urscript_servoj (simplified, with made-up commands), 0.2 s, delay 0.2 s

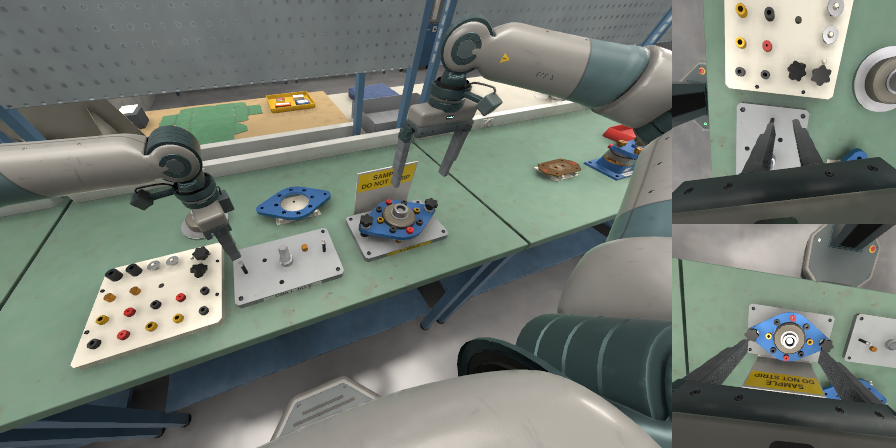R joints 115 65 -99 116 -75 97 -129, 500 -378 195, 0 0 -100, 0 100 0, 128. L joints 98 32 -97 117 95 -84 8, 520 109 77, 0 -1 -100, 97 25 0, 32. Torso joints 674. Base. Camera 130 -27 528, 63 -22 -74, -33 -95 0
right: servoj([2.0052, 1.1421, -1.7273, 2.0308, -1.3105, 1.7006, -2.2492])
right: rq_move(0)
left: servoj([1.7103, 0.5641, -1.6970, 2.0349, 1.6525, -1.4654, 0.1460])
left: rq_move(190)
set_torso([0.674])
set_base([0.000, 0.000, 0.0000])

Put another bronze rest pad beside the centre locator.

right: servoj([2.0064, 1.1415, -1.7269, 2.0294, -1.3099, 1.7023, -2.2498])
left: servoj([1.6984, 0.8202, -1.7153, 2.0833, 1.6223, -1.4833, -0.0579])
set_base([0.000, 0.000, -0.0005])
